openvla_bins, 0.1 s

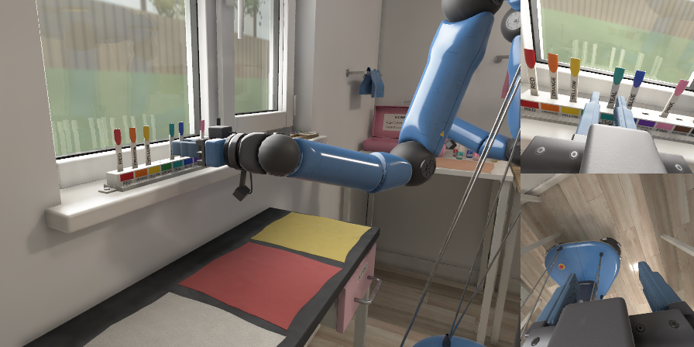R 606 13 1355, -4 98 20, 69 -11 72, 87. L -160 -55 755, -87 -10 49, 50 -20 85, 23. Base. Camera 1163, 0 -97 -23

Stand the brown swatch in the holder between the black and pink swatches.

128 128 128 128 128 128 236 137 124 143 123 129 122 63 128 128 128
